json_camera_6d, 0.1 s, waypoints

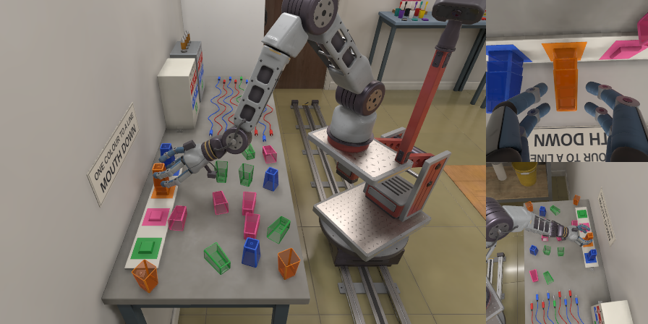R -239 27 929, -89 37 28, 0 60 -80, 58, tips 18 -37 147, 18 37 147, -18 37 147, -18 -37 147. Base. Camera 680, 0 -79 -61
{"arm": {"position": [-0.239, 0.027, 0.929], "rotation": [0.460, 0.709, 0.535, -0.001, 0.603, -0.798], "gripper": 0.058, "thumb": [0.018, -0.037, 0.147], "index": [0.018, 0.037, 0.147], "middle": [-0.018, 0.037, 0.147], "ring": [-0.018, -0.037, 0.147]}, "base": [0.000, 0.000, 0.000]}

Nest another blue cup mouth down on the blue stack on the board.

{"arm": {"position": [-0.139, 0.064, 0.850], "rotation": [0.499, 0.761, 0.415, -0.208, 0.570, -0.795], "gripper": 0.059, "thumb": [0.018, -0.038, 0.147], "index": [0.018, 0.038, 0.147], "middle": [-0.018, 0.037, 0.147], "ring": [-0.018, -0.037, 0.147]}, "base": [0.000, 0.000, 0.000]}
